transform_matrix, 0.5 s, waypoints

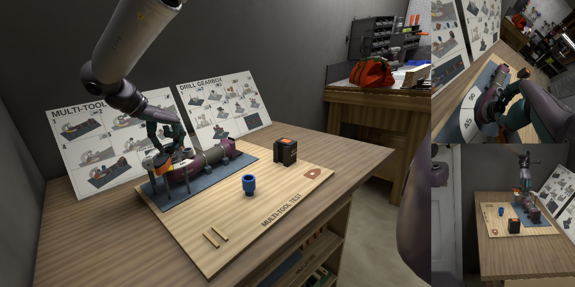R 648 169 144, 0 -1 -100, 4 -100 1, 24, tips 15 27 124, 24 66 125, 6 65 125, -10 43 56, -22 42 51. Base. Camera 106 313 373, 81 -44 -40, -52 -85 -12
matrix: 0.999 0.042 0.000 0.648 0.042 -0.999 -0.006 0.169 -0.001 0.006 -1.000 0.144; gripper: 0.024; thumb: 0.015 0.027 0.124; index: 0.024 0.066 0.125; middle: 0.006 0.065 0.125; ring: -0.010 0.043 0.056; little: -0.022 0.042 0.051
base: 0.000 0.000 0.000

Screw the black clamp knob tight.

matrix: 0.982 0.187 0.000 0.650 0.187 -0.982 -0.003 0.169 0.000 0.003 -1.000 0.148; gripper: 0.040; thumb: 0.015 0.018 0.124; index: 0.024 0.074 0.125; middle: 0.006 0.076 0.125; ring: -0.010 0.041 0.060; little: -0.021 0.040 0.055
